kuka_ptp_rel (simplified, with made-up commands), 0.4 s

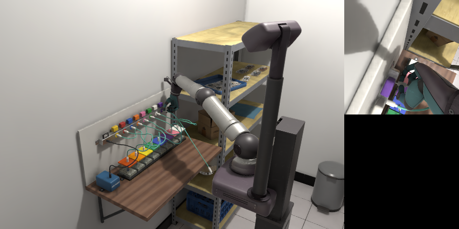R joints 27 71 -19 22 31 82 67, 717 -296 1066, 30 67 -68, -2 -71 -71, 1, tips 17 35 106, 22 56 108, 7 45 62, -11 43 55, -22 42 51. Torso joints 760. Base. Camera -329 1153 1854, 51 -75 -41, -83 -56 0

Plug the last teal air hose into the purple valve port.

GRIP(0.0)
SET_thumb({thumb_x 1.3, thumb_y 6.4, thumb_z -4.1})
SET_index({index_x 1.4, index_y -6.9, index_z -5.6})
